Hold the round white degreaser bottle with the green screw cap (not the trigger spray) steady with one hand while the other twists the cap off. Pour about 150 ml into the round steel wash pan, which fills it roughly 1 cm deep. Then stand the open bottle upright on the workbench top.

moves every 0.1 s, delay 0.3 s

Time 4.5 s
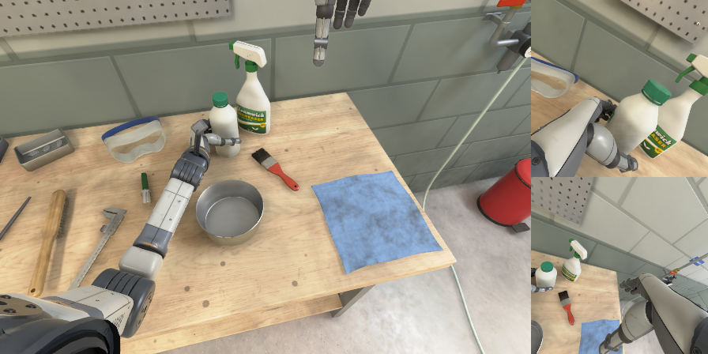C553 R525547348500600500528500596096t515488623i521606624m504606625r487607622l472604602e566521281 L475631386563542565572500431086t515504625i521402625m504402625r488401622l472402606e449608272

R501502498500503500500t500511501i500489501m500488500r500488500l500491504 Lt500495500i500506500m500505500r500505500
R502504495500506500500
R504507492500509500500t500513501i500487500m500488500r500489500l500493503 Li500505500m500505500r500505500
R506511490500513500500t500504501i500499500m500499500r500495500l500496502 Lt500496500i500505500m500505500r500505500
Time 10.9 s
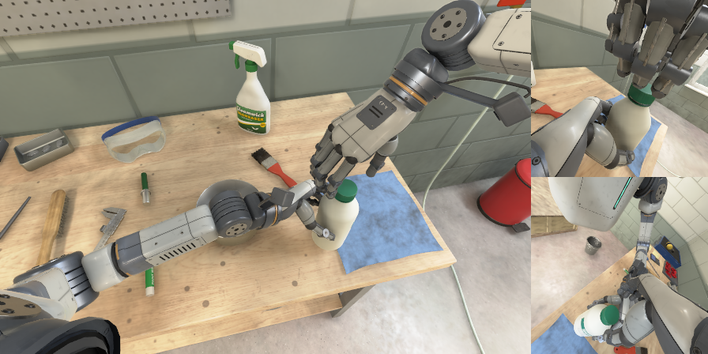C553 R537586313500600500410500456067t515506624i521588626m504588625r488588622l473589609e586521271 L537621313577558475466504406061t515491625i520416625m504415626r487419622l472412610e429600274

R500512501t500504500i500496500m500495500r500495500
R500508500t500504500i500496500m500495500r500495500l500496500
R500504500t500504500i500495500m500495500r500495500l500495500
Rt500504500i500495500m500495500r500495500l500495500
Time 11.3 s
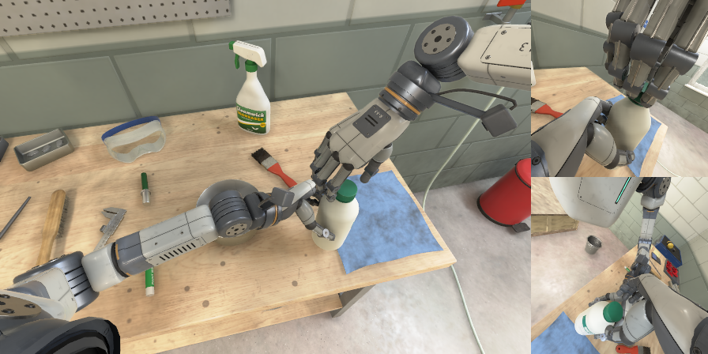C553 R537592314500600500410500456053t515513624i521582626m504581625r488581622l473579609e586524273 L537621313577558475466504406061t515491625i520416625m504415626r487419622l472412610e429600274

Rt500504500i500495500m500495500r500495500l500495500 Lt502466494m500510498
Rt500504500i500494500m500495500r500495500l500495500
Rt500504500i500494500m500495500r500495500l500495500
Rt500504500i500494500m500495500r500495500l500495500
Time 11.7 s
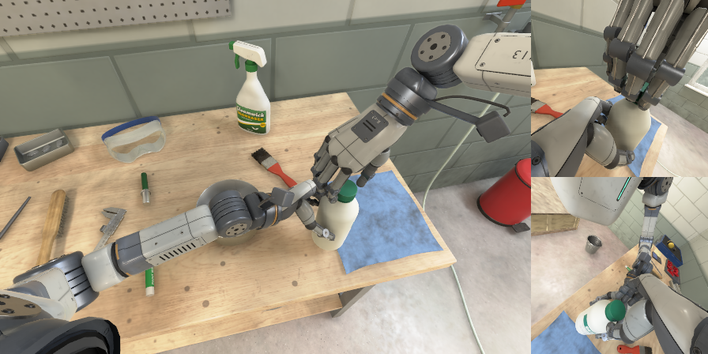C553 R537593314500600500410500456043t515517624i521576626m504574625r488575622l473573609e586524273 L537621313577558475466504406061t515491625i520416625m504415626r487419622l472412610e429600274

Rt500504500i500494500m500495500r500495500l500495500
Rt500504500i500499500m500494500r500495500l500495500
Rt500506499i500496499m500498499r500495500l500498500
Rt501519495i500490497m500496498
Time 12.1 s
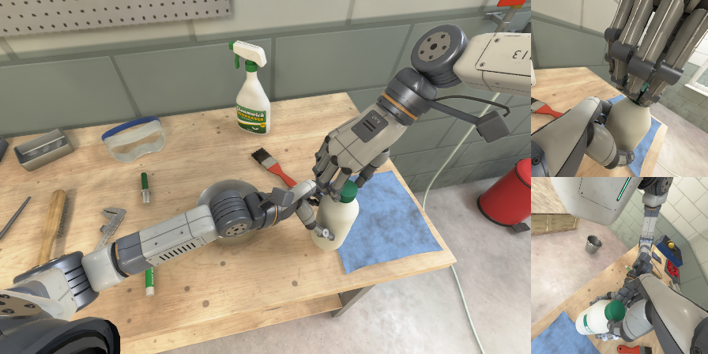C553 R537593314500600500410500456033t515521624i521570626m504569626r488569622l472567609e586524273 L537621313577558475466504406061t515491625i520416625m503415626r487419622l472412610e429600274

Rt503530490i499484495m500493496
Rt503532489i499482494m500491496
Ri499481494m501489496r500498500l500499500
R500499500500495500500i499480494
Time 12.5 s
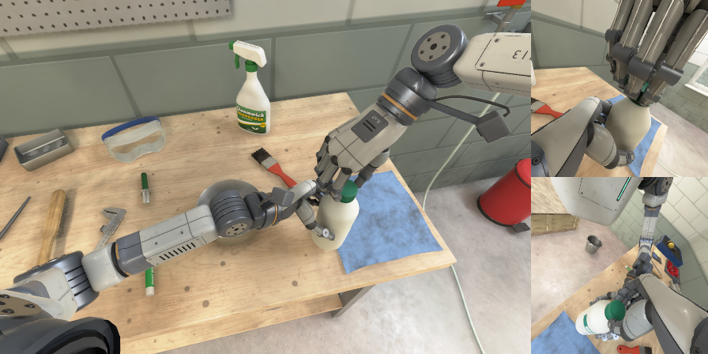C553 R537593314500600500410500456030t515524624i521569625m504569625r488564622l472565609e586524273 L537620313577558475466504406061t515491625i520416625m503415626r487419622l472412610e429600274

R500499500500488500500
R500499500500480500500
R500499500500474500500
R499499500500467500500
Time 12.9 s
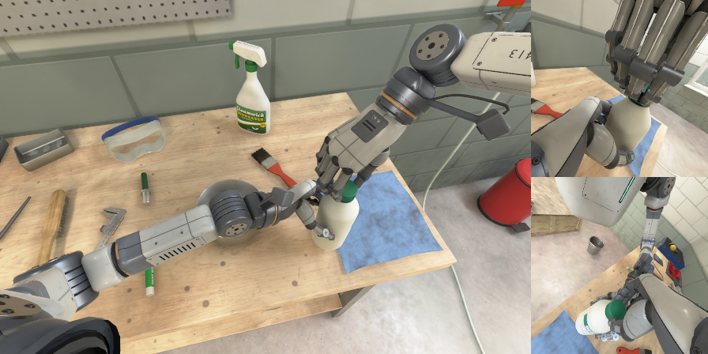C553 R537593314500600500414500448029t515525624i521569625m504568625r488562622l472564609e584525274 L537620313577558475466504406061t515491625i520416625m504415625r487419622l472412610e429600274

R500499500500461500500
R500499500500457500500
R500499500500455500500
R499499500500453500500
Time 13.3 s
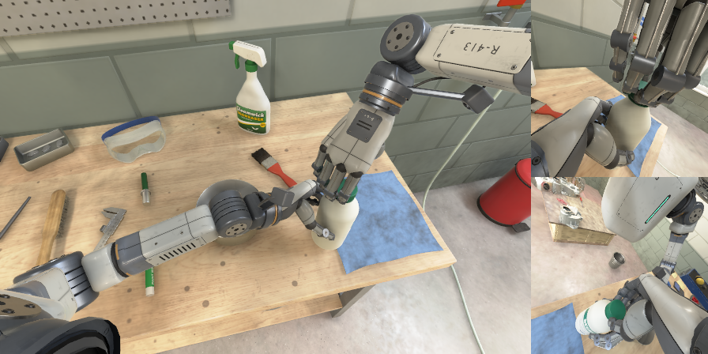C553 R537593314500600500449500414029t515525624i521569625m504568625r488562622l472564609e574529281 L537620313577558475466504406061t515491625i520416625m504415625r487419622l472412610e429600274

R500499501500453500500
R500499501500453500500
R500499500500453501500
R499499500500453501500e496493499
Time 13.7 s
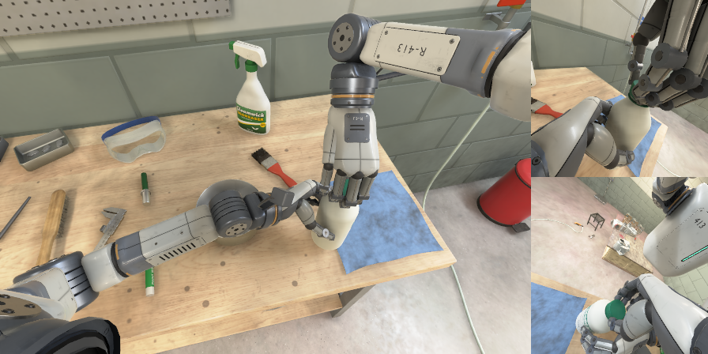C553 R537593314500600500516500401029t515525624i521569625m504568625r488562622l472564609e563530285 L537620313577558475466504406061t515491625i520416625m504415625r487419622l472412610e429600274

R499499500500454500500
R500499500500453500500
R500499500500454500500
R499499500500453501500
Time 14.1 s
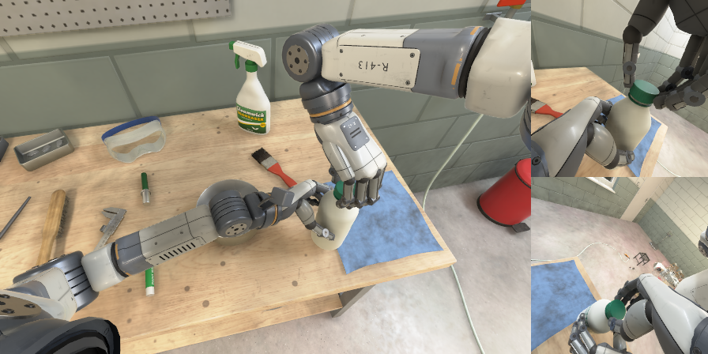C553 R537592314500600500577500436029t515525624i521569625m504568625r488562622l472564609e560527285 L537620313577558475466504406061t515491625i520416625m504415625r487419622l472412610e429600274

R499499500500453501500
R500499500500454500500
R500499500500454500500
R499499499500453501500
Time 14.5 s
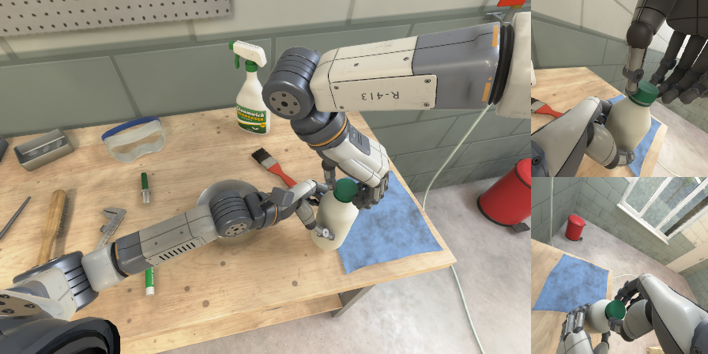C553 R537592314500600500600500502029t515525624i521569625m504568625r488562622l472564609e565521282 L537620313577558475466504406061t515491625i520416625m504415625r487419622l472412610e429600274

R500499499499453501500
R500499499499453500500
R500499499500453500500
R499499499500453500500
